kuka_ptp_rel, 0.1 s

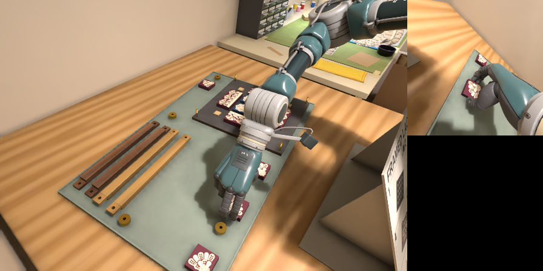R joints 64 36 -98 104 68 -33 -7, 432 57 30, 1 6 -100, 21 98 6, 44, tips 15 17 124, 24 76 126, 6 76 125, -10 40 59, -21 40 54. Torso joints 694. Base. Camera 407 396 522, 23 -71 -66, -94 -34 3

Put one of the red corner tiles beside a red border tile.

PTP_REL {A1 0.23, A2 1.73, A3 1.22, A4 2.71, A5 -2.62, A6 -1.45, A7 4.40}
GRIP(28.7)
